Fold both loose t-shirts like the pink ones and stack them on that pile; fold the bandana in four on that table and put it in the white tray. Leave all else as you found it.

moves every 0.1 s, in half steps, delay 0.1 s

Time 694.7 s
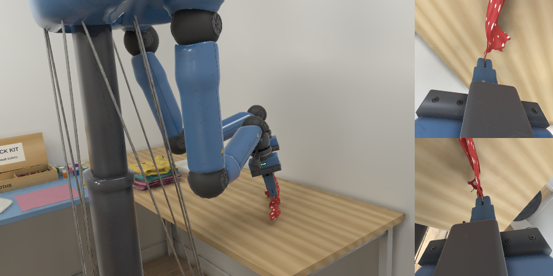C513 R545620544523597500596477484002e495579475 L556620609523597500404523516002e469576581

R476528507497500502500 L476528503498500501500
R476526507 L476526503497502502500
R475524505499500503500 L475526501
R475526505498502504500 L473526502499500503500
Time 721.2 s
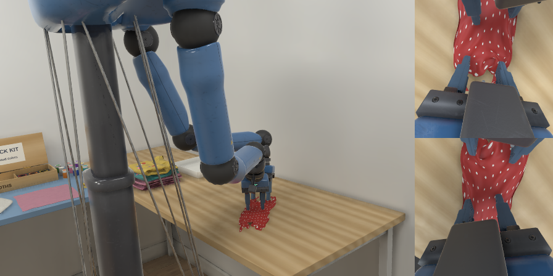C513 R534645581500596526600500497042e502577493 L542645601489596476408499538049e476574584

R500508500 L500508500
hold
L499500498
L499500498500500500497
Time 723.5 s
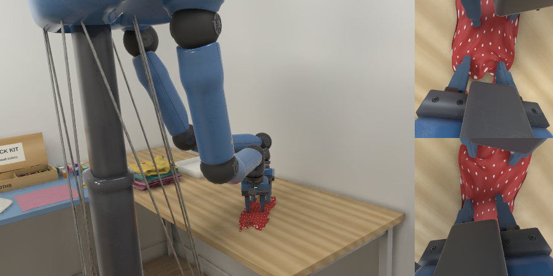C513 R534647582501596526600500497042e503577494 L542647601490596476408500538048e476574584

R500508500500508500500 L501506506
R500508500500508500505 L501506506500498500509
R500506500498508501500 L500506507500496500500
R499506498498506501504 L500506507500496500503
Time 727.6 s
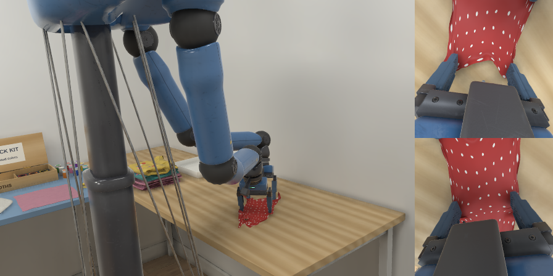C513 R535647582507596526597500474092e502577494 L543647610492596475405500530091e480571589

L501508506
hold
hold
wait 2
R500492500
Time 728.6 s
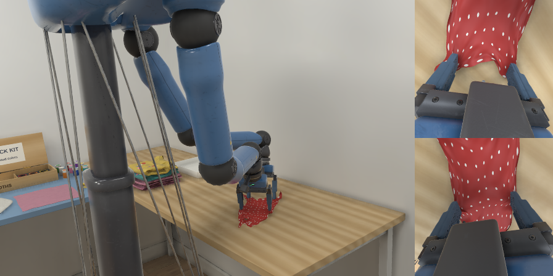C513 R534643580507597525596500473093e501577492 L544647611492596475405500530091e480571589

R487482454495514503460 L497508499500498500500
R485492446493518504463
R483496443492520502500 L497508499500500500500
R483500447492518502500
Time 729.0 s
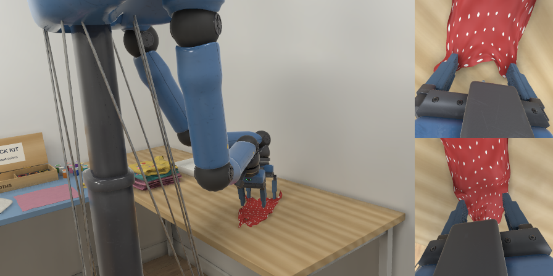C513 R531637571507598521593501463059e498579484 L544647611492597475404500529091e480571589

R486502457495514503500
R491502468497510502500
R494502478496506500500
R497502490
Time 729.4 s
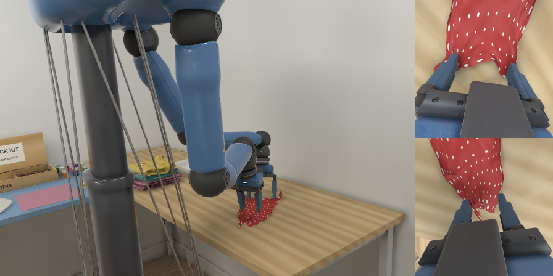C513 R528637561508598516588501453050e495579477 L544647611492597475405500530091e480571589

R499500498500502500500
hold
hold
hold
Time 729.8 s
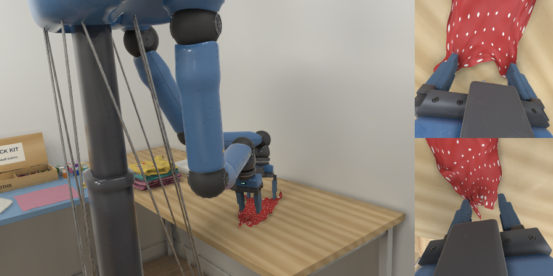C513 R528637559508598515587500451050e495579476 L544647611492597475405500530091e480571589

hold
R501502502
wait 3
R496504498502496499496
R490508494503494498487
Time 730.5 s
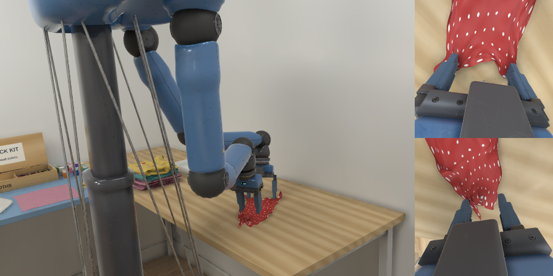C513 R528638560508599515587500451050e495579476 L544647611492597475405500530091e480571589

R486512492505492497500
R484516493510490497478
R487520494510488497500
R492520498509488495491
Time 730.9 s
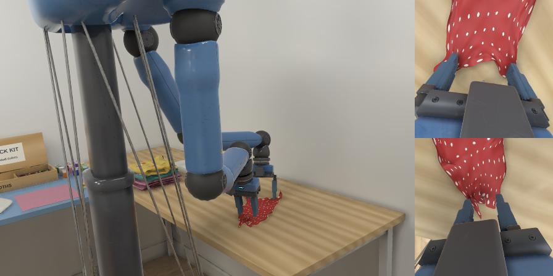C513 R525640558509598520590500457036e493579471 L544647611492597475405500530091e480571589

R496520500507492496500
R498518501
R500516500
R501512502
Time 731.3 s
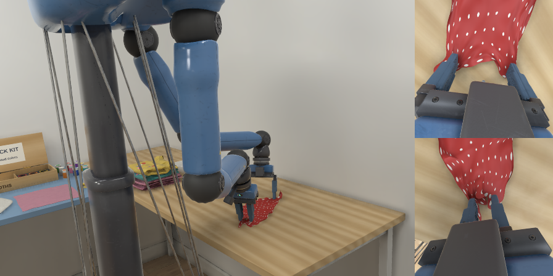C513 R524645557510596525593500462027e492579468 L544647611492597475405500530091e480571589

hold
hold
R500500500
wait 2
R500506500
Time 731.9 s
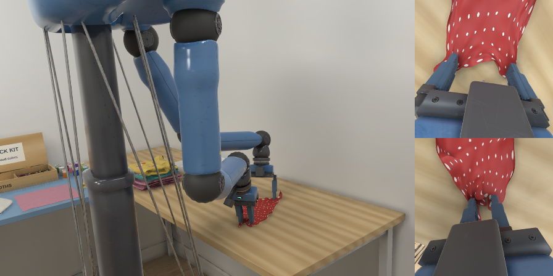C513 R524646557510596526593500462027e492579468 L544647611492597475405500530091e480571589

R500512500
R501510502
R501510502
R501508502
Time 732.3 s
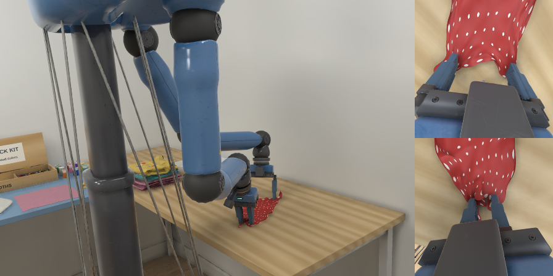C513 R524647558510596526593500462027e492579468 L544647611492597475405500530091e480571589

hold
R500506500
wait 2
R502508499500500500503
hold
R502506499500500500507
hold
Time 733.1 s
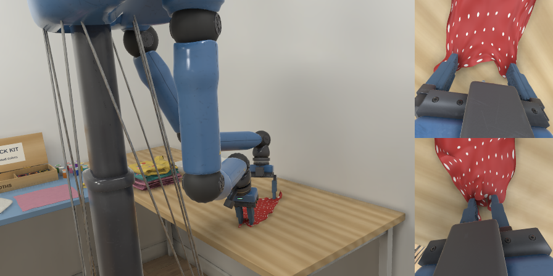C513 R524647558510596526593500462032e492579468 L544647611492597475405500530091e480571589

R501508497498498501505
R502508496
R502508496500498500505
R501508495
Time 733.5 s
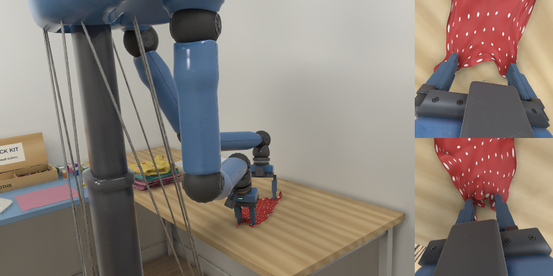C513 R524647557510596526593500463043e492579468 L544647611492597475405500530091e480571589

R501508495498500501504
R501508495
R501508495498500501505
hold
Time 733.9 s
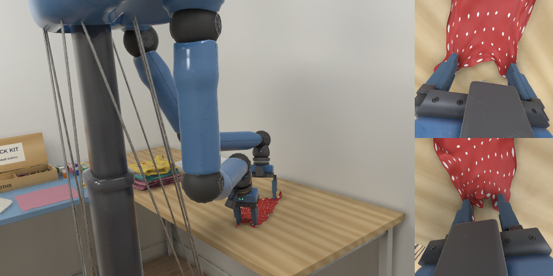C513 R524647557510596526593500463052e492579467 L544647611492597475405500530091e480571589

R501508495500498500505
hold
hold
hold
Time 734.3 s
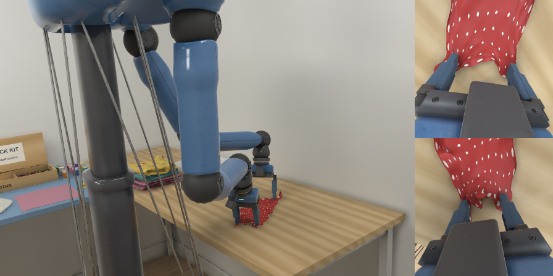C513 R524647556510596526593500464057e491579467 L544647611492597475405500530091e480571589

R501508495
hold
R501508497
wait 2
R501508497498500501503
hold
R501508495498502501508
hold
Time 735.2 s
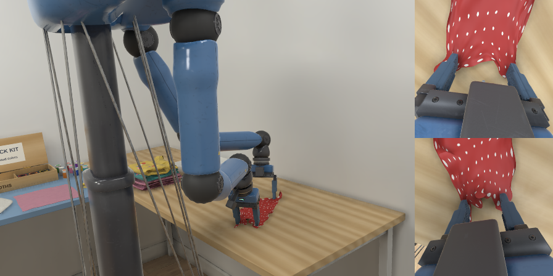C513 R524647556510596526593500464057e491579467 L544647611492597475405500530091e480571589

R501510495498502501507
R501510495
R500508493500500500506
R500510493
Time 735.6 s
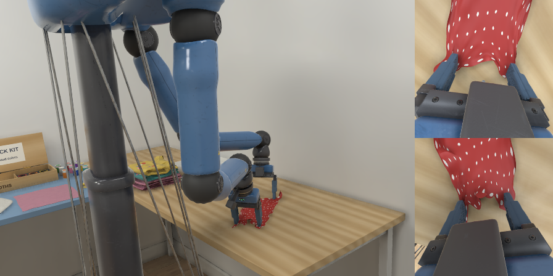C513 R525647555510596526593500463071e491579466 L544647611492597475405500530091e480571589

R501510495498502501505
R500510493
R500510493498500501505
R500510493
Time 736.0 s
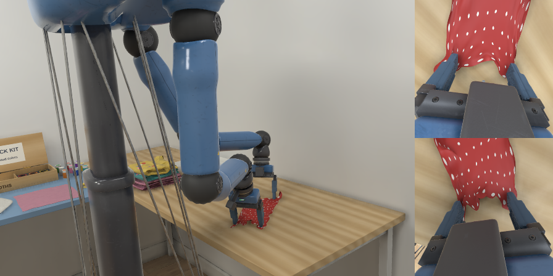C513 R525647555510596526593500463081e491579466 L544647611492597475405500530091e480571589

R500510493498500501506
R502510492
R500510493498502501500
hold
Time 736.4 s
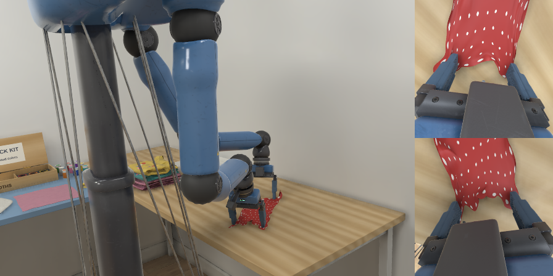C513 R525647554510596526593500463092e491579465 L544647611492597475405500530091e480571589

hold
hold
R500500496 L499498498
R501488495 L499486498
R503468498498500501500 L504466500502500499500
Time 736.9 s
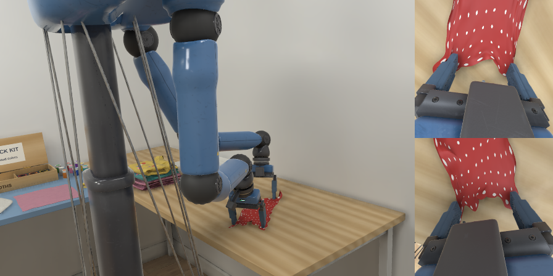C513 R525647553510596525593500462092e490579465 L543647611492597475405500530091e480572589

R504456495496498500497 L507454500505500497500
R509458492494498501500 L515458498509500495500
R515468491490498503469 L526468496510502494473
R521482488487498505500 L532482495515502491500
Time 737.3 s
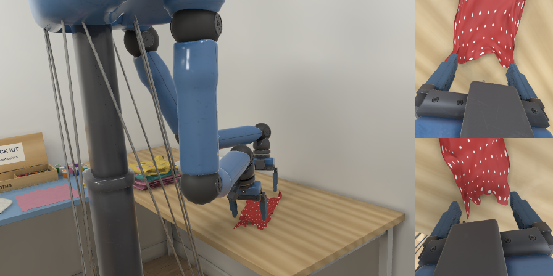C513 R526639552509597523593500463092e490579465 L546639611494598479404501530091e478573587

R524494486483498507460 L537494496521502488460
R524498486481498507463 L540500497521502488460
R524500486482496506500 L540500497521502488460
R523502484484496505500 L536500497521502488473
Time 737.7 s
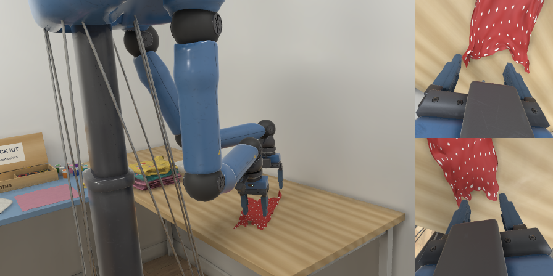C513 R531636549504599511594500465048e493579471 L553636610502600493405504532072e478573584

R520500486486498504500 L530500496519500489500
R515500491489498504500 L524500497514500492500
R510500494493498504500 L518500499509502495500
R505500497497500502500
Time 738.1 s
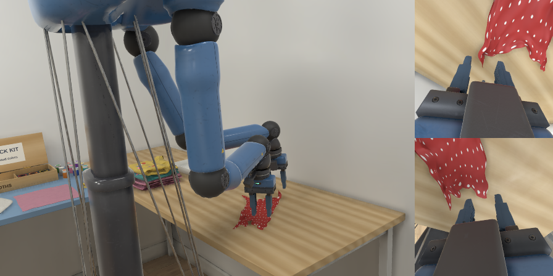C513 R536637546500600501594500467040e495579477 L560636609509599506406507533045e479573582

L502500499501500497500
hold
hold
hold
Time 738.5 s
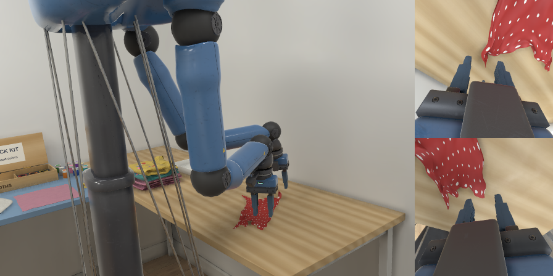C513 R537637546499600499594500467040e496579478 L562637609511599508406508534045e478573581

hold
hold
R499500498
hold
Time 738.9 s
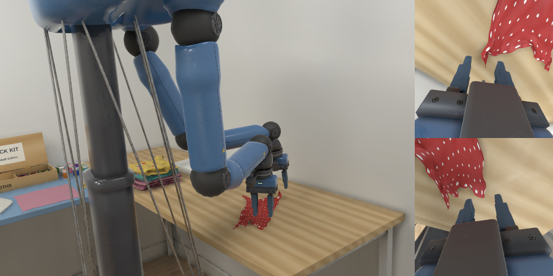C513 R537637546500600499594500467040e496579478 L562636609511599508406508534045e478573581

L500500500
hold
hold
R497506499 L501502506
R493512500500500500503 L502506511500500500497
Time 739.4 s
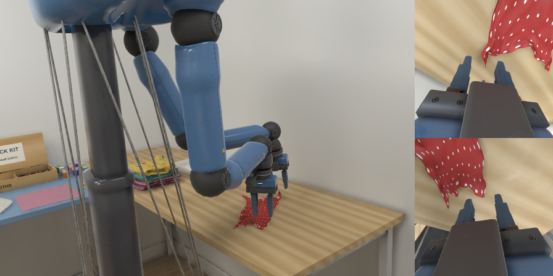C513 R536637546500600499594500467040e496579477 L562637609511599508406508534045e479573581

R490518499 L504510514
R490524499502500499504 L505516516
R493526500 L502520511
R496526500 L499520505503498501500
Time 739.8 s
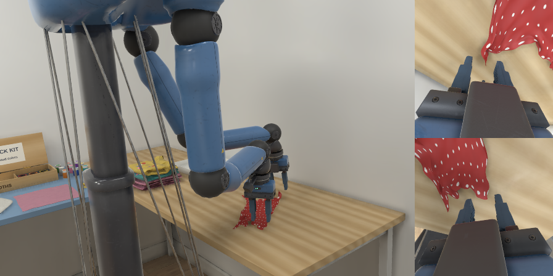C513 R534642545500600500594500467043e495579476 L562640612511599508406508534042e480572583

R499522498 L499520503
R499520498 L500520500500500500500
R500516500 L500516500
R500510500 L500512500
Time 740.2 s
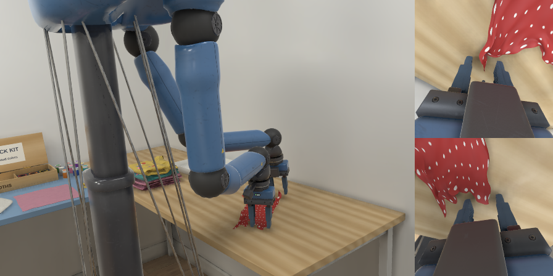C513 R534647545500600500594500467044e495579476 L562644613511599508406507533042e481572583

hold
L500502500
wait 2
R500500500
R500504500
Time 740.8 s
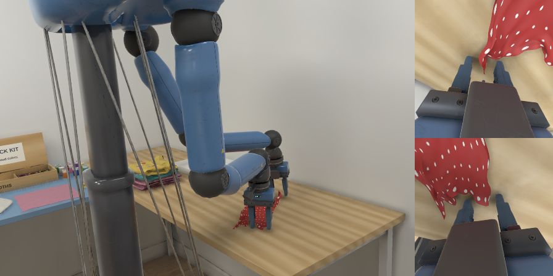C513 R534647545500600500594500467044e495579476 L562645613511599508406508533042e482572583

R500506500
hold
R500502500
R500502500
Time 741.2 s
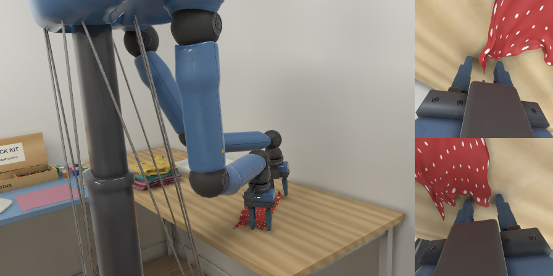C513 R534648545500600500594500467043e495579476 L562645613511599508406508533042e482572583

R500504500
hold
hold
R500504500500500500493
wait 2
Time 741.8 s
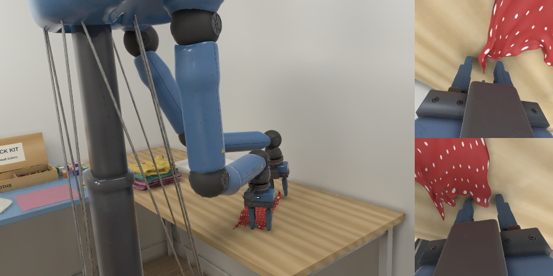C513 R534648545500600500594500467043e495579476 L562645613511599508406508533042e482572583

hold
R500504500500500500492
hold
hold
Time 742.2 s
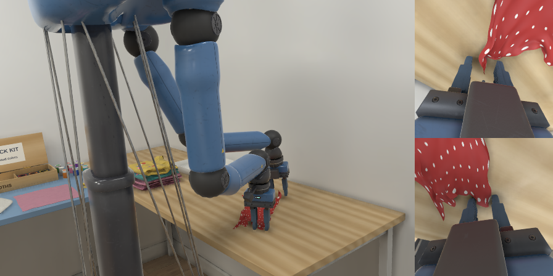C513 R534648545500600500594500467029e495579476 L562645613511599508406508533042e482572583

hold
R499502498500500500490
R499502498500500500490
R500504500
hold
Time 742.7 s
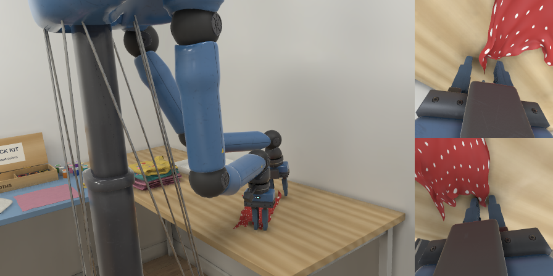C513 R534648545500600500594500467019e495579476 L562645613511599508406508533042e482572583

R500504500500500500492
hold
R500502500500500500503
R500504500
R500504500500500500496
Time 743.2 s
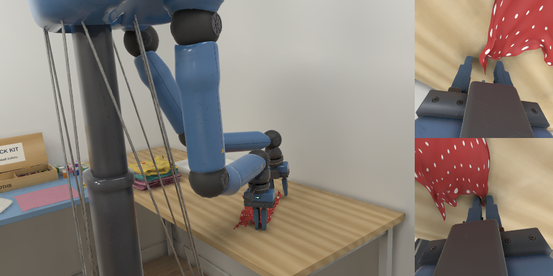C513 R534648545500600500594500467012e495579476 L562645613511599508406508533042e482572583

hold
hold
R498502501
R500502500500500500503
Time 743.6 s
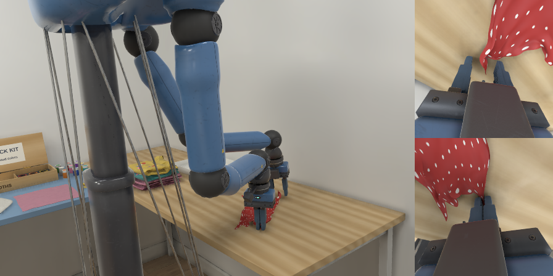C513 R534648545500600500594500467005e495579476 L562645613511599508406508533042e482572583

R500504500
R500504500500500500495
hold
hold
hold
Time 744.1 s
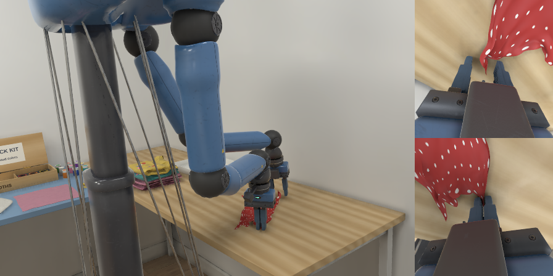C513 R534648545500600500594500467007e495579476 L562645613511599508406508533042e482572583

hold
hold
hold
hold
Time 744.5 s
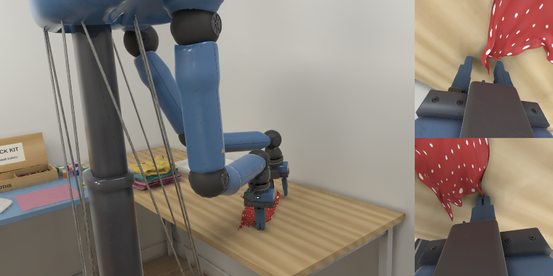C513 R534648545500600500594500467002e495579476 L562645613511599508406508533042e482572583

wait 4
L500500500500500500460
L500500500500500500460
L500500500500500500460
hold
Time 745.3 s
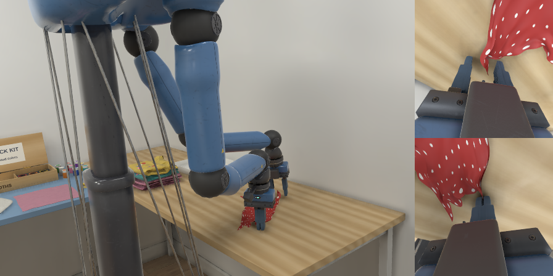C513 R534648545500600500594500467002e495579476 L562645613511599508406508533042e481572583

hold
L500500500500500500468
hold
hold
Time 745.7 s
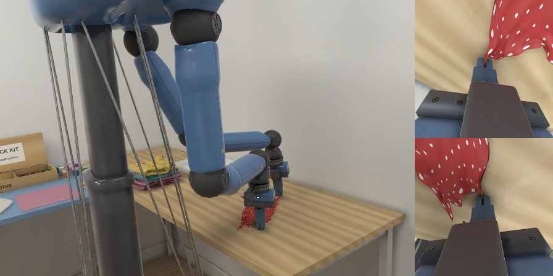C513 R534648545500600500594500467002e495579476 L562645613511599508406508533002e481572583

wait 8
R497498499 L499494503
R497494499 L498486504
R496486500 L494480506500498500500
R495480499 L490476506499496498500
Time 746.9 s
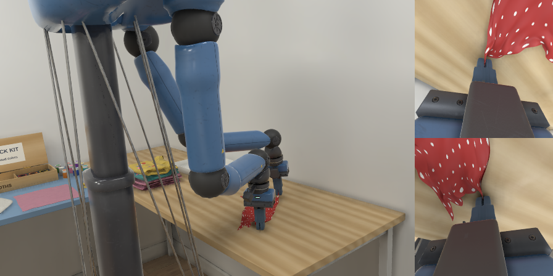C513 R534648545500600500594500467002e495579476 L562644613511599508406508533002e481572583

R492480498 L488476507
R492484498500498500500 L485478506500498500500
R493486500 L485482506500494500500
R491488501500498500500 L486486508500492500500
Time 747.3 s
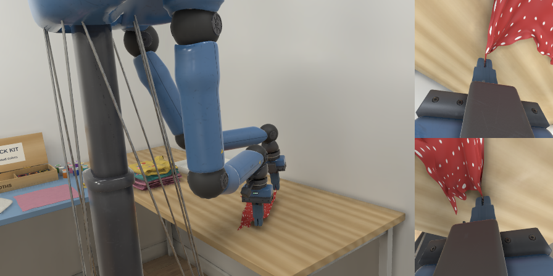C513 R532644545500600500594500467002e494579475 L559639615512599508405509531002e478573583

R488490500500496500500 L482490508498492501500
R488490500500496500500 L479490508497492499500
R488490500500496500500 L478490506499490498500
R487490501 L476490507500490500500
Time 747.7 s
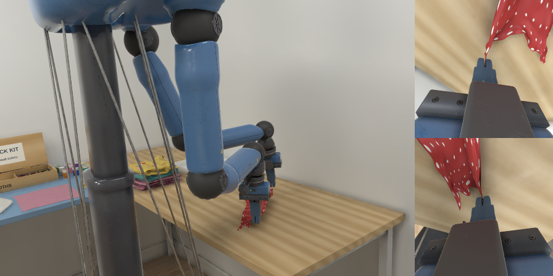C513 R530641545500600500595500470002e494579474 L556636617511599508404509525002e475574583

R485492502500496500500 L474492506500492500500
R485494502 L474492506499492498500
R487496501498496501500 L473496505497492499500
R489498502 L477496504498492501500
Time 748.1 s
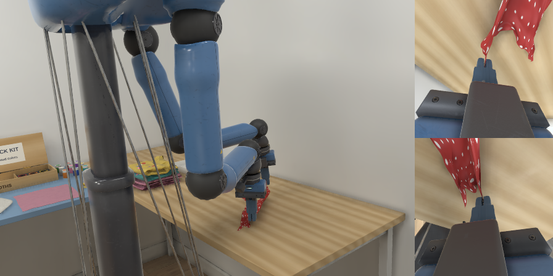C513 R527640545500600500596500472002e493579473 L550634618512599508402510518002e470576582

R490498503500498500500 L481498504500494500500
R494498501 L488500503500496500500
R497500499 L494500501
hold
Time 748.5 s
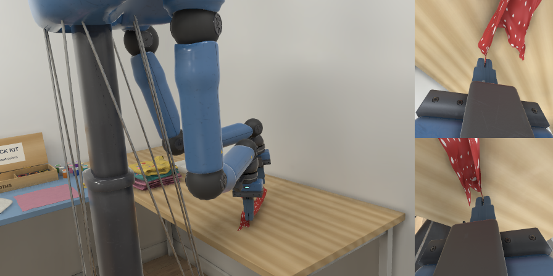C513 R525639546500600499596500474002e493579473 L546634619511599508401510514002e467577581

hold
hold
R496500500500498500500 L493502500500496500500
R491500501 L485502502500494500500
R489500502500498500500 L479504503498492501500
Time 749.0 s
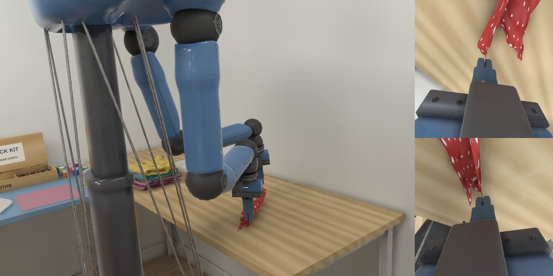C513 R524639546500600499597500474002e493579472 L545634619511599508401510512002e466577581

R487502501500496500500 L474506504498488501500
R487504501501496502500 L473510505497486499500
R487506501501496502500 L472512503497486499500
R487506501 L473512502498488501500
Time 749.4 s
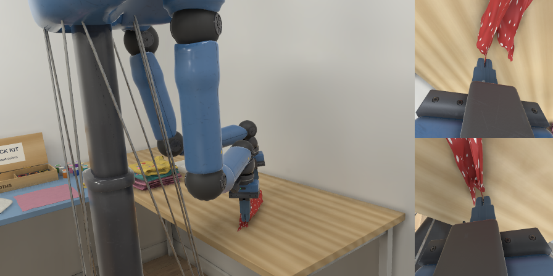C513 R522640546500600500597500477002e493579472 L539636620510599507401510503002e462578579

R488506500502496499500 L474510504497488502500
R488506500 L473512502497486502500
R488508500500496500500 L475514501499488503500
R490510499 L477518500499488503500
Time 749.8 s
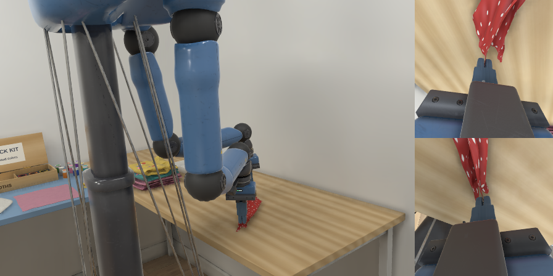C513 R519642546500600500598500479002e493579470 L533639620508599506401509493002e459578578

R490510499500496500500 L477520500497488502500
R490512499 L478520502497490502500
R492514498500498500500 L479520501498490501500
R492512498500498500500 L483518499498490501500
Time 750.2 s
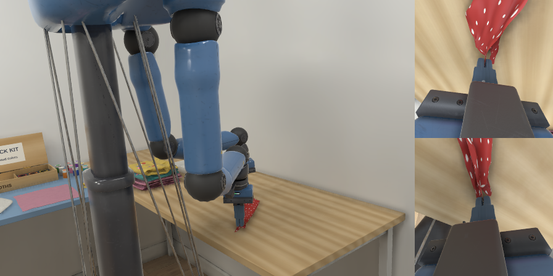C513 R517644546500600500598500481002e493579470 L528643620506600505401507485002e456579577

R493510500 L486516499498494501500
R497508499 L491514501500496500500
R500506500 L494510501
R500504500
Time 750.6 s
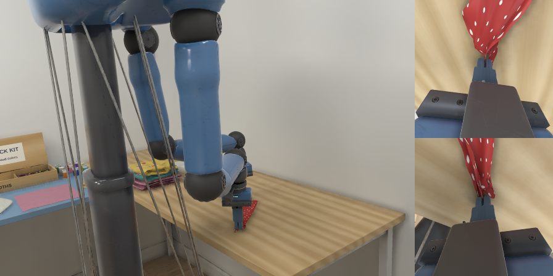C513 R516647546500600500598500482002e493579469 L526647620506600505402507480002e454579576

hold
L499500498
hold
L500500500
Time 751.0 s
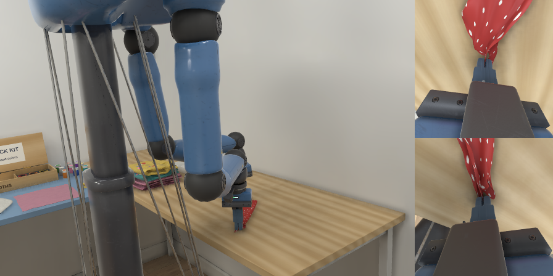C513 R516647546500600500598500482002e493579470 L525647620506600505402507480002e454579576

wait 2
R497500499 L497500499
R495500499 L496500498
R494498497 L494500497
R494498497 L494500497
R494500497 L494500497
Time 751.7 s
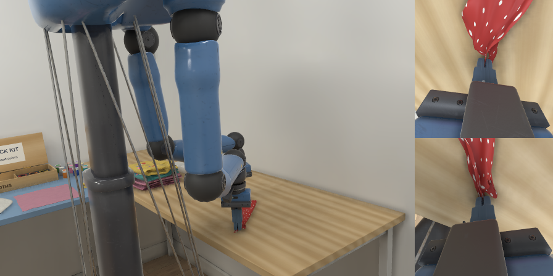C513 R515647545500600500598500482002e493579469 L524647620506600505402507480002e453579576

R495500499 L494500497
R495500499 L495500499
hold
hold
